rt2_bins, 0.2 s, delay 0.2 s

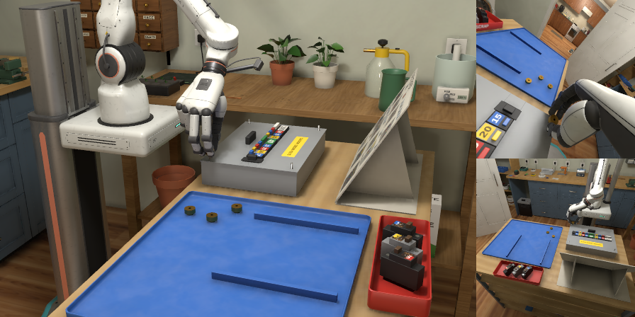R 407 -155 105, 0 0 -100, -7 -100 0, 17, tips 22 50 175, 34 87 177, 9 89 177, -14 60 80, -31 59 73. Base. Camera 950 -1407 599, -32 87 -36, 94 34 -2

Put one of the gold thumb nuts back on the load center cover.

0 128 128 128 128 128 128 251 128 128 128 128 128 128 128 128 128 128 128 128 128 128 128 128 128 128
